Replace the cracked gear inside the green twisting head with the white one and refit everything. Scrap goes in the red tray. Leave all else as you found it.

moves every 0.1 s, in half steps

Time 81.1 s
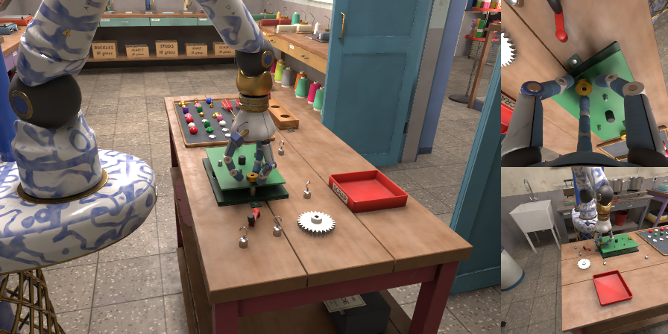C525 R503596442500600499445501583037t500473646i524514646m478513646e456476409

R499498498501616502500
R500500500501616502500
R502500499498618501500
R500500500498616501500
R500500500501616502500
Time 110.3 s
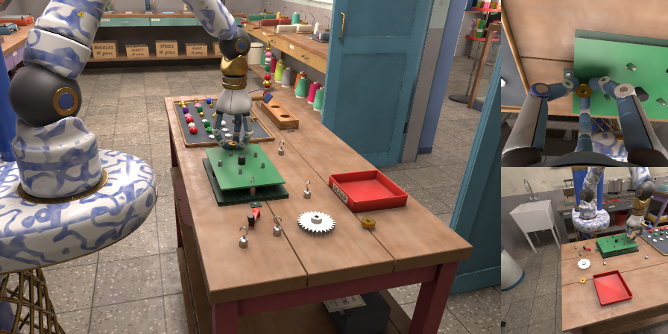C525 R492597489500600500495500400019t500482646i514508646m484511646e440479459

R497496499502382499500m534479472
R497496499503382501500i466481471
R497496497500384500500
R497496497500384500500
R497496497500384500500m533478473
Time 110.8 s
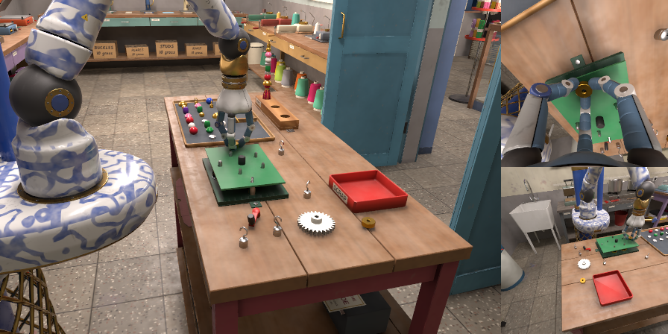C525 R491597489500600500586500449019t500482646i514507646m484511646e445478452

R497496497500384500500
R499496496502384499500
R499496496503382501500
R499496496500382500500m532477472
R501496496500382500500
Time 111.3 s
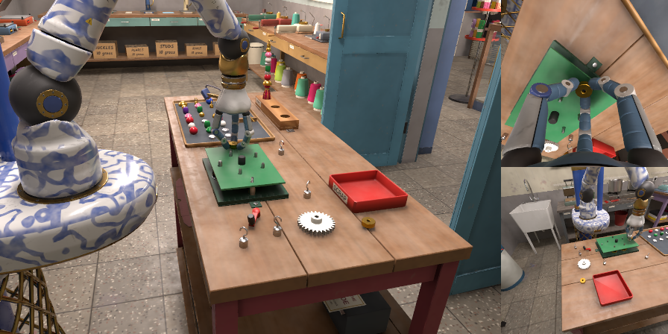C525 R491597489500600500585500553019t500482646i514508646m484511646e450478447

R501496496502384499500
R501496497502384499500
R501494497502384499500
R501494497502384499500
R502494499501384497500
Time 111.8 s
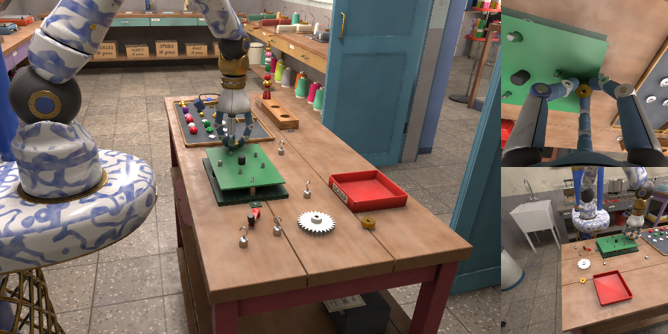C525 R491597488500600500493500600019t500482646i514508646m484510646e456479440

R502494499501384497500
R503494501502384499500
R503494501502384499500
R501494502502384499500
R501494504502382499500
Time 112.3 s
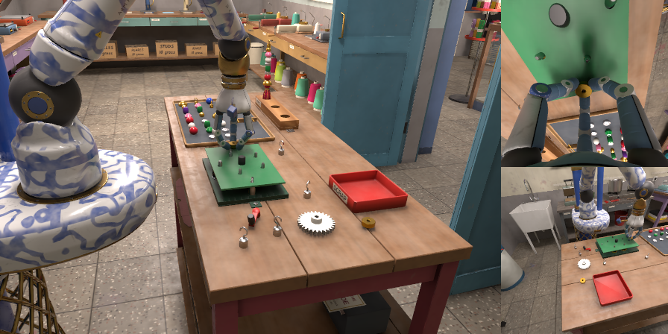C525 R491597488500600499408500540019t500482646i514508646m484510646e462482434

R501494504502384499500
R499492504504384499500
R498492505504384499500
R498492505504386499500
R498492505502406499500i466482471m532477473
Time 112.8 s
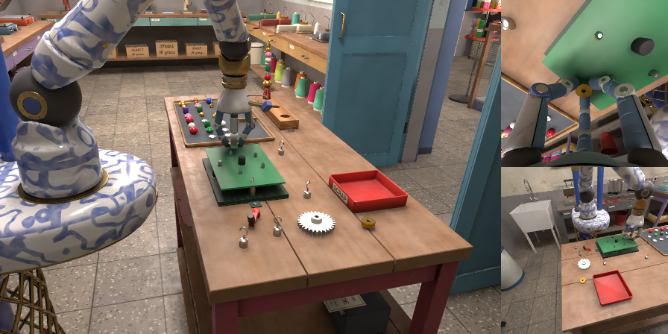C525 R492597488500600500420500440019t500482646i514507646m484510646e469486426

R496492506502430499500
R495492504502460499500
R495492504
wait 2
Rt500516492i481489488m518487489
R495490504500504500500t500501500i499500500m501500500
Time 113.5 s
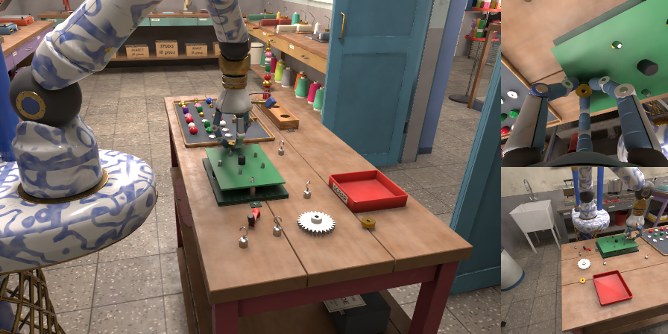C525 R492597488500600500438500422020t500482646i514508646m484510646e471488424

R495488504500528500500t500499500i501500500m499500500
R495490504501556502500t500499499i500501499m499500499
R496494501499586503500t500498499i499500498m498500499
R498498501499608503500i499501499m497501500
R500500500498616501500t500494500i504504499m494503501
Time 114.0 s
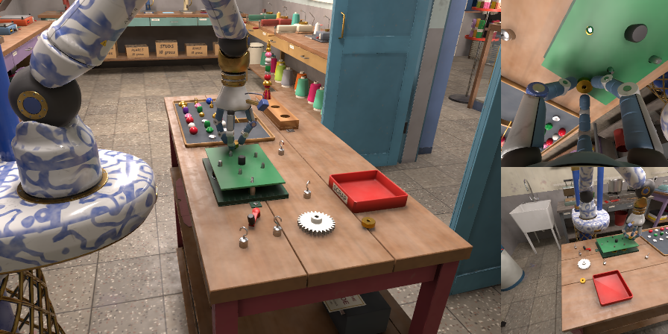C525 R491596488500600500404500470027t500478646i519510646m482511646e467484428

R500500500498618501500t500493500i505505500m496502501
R500500500498618501500
R500500500498616501500t500499500i502501500m498501500
R502500499499616503500i501500500
R502500499499618503500
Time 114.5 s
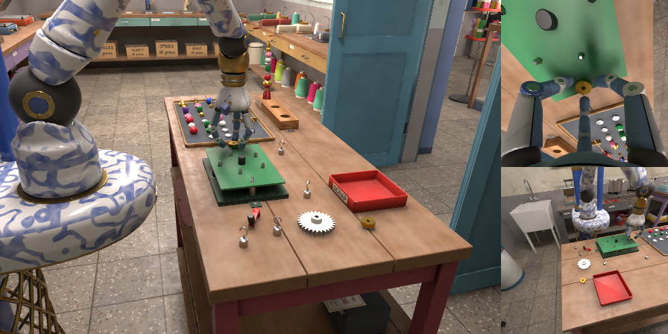C525 R491596488500600500423500564038t500472646i523514646m477513646e459480435

R499500498498618501500
R500500500498618501500
R500500500498616501500
R500500500498618501500
R499498498498618501500
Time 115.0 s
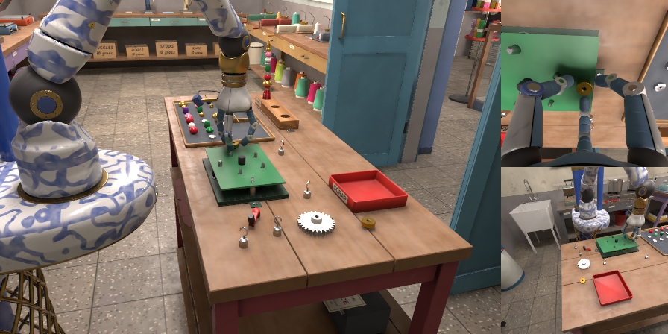C525 R491596488500600500533500594038t500473646i523514646m476514646e453478442

R499500498500616500500
R502500499500616500500
R502500499498618501500
R500500500498618501500
R500500500500616500500
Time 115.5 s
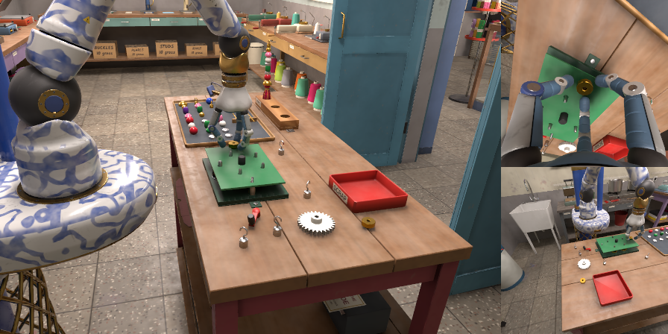C525 R491596488500600500599500513038t500473646i523514646m476514646e448478448

R500500500500618500500
R499500498498618501500
R499500498498616501500
R500500500500616500500
R502500499500618500500
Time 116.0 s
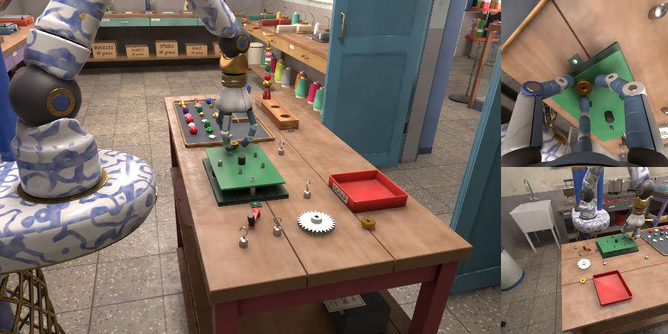C525 R491596488500600500557500418038t500473646i523514646m476514646e443478454

R502500499498618501500
R500500500498616501500
R499500498498616501500e485504518
R499500498500618500500
R500500500500614500500
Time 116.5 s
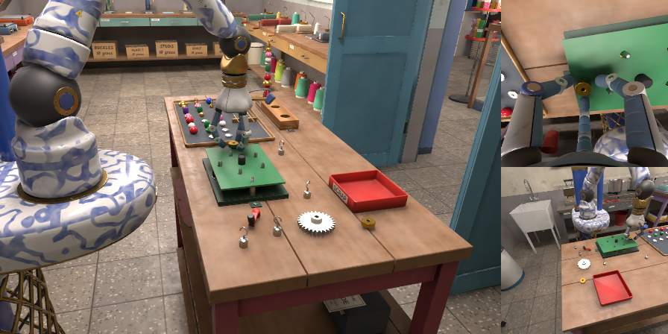C525 R491596488500600500451500413038t500473646i523514646m476514646e438479460

R500500500498594501500e478510529
R500500500498570501500e474514534
R500500500499538498500
R500500500499512498500
hold
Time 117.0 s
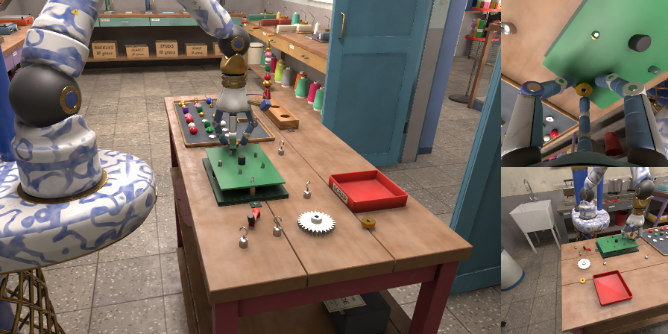C525 R491596488500600500413500450038t500473646i523514646m476514646e433481465

hold
R500502500t500502500i498499500m502499500e498504507
Rt500504500i496498500m504498500e496506512
R500504500
Rt500504500i496498500m504498500e495506510
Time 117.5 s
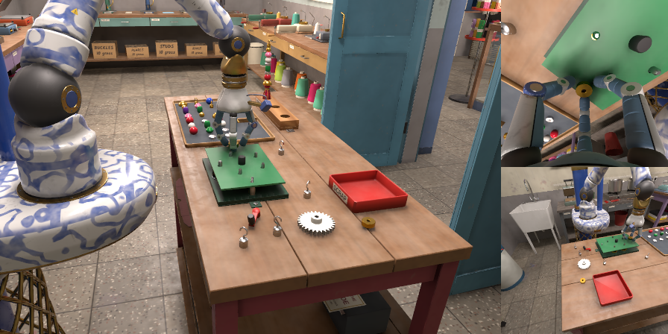C525 R491596489500600500413500450032t500476646i521512646m479512646e433482467

Rt500504500i497498500m504498500
Rt500504500i497498500m504498500
Rt500504500i496498500m499500500
R501500497500496500500t500502500i496498500
R499500498500474500500t500499500i496498500
